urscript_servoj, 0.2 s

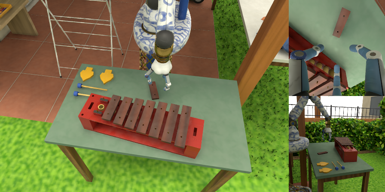R joints -18 27 -8 118 6 36 -93, 454 76 160, 0 -1 -100, -17 99 -1, 75, tips 0 -46 147, 39 23 146, -39 23 147. Torso joints 588. Base. Camera 1114 102 901, -60 -9 -79, -16 99 0
servoj([-0.3185, 0.4685, -0.1461, 2.0534, 0.0965, 0.6273, -1.6277])
rq_move(120)
set_thumb([0.000, -0.046, 0.147])
set_index([0.039, 0.023, 0.146])
set_middle([-0.039, 0.023, 0.147])
set_torso([0.588])
set_base([0.000, 0.000, 0.0000])

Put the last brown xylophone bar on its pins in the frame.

servoj([-0.2644, 0.4685, -0.1054, 2.2122, 0.1035, 0.4676, -1.7208])
set_index([0.038, 0.023, 0.146])
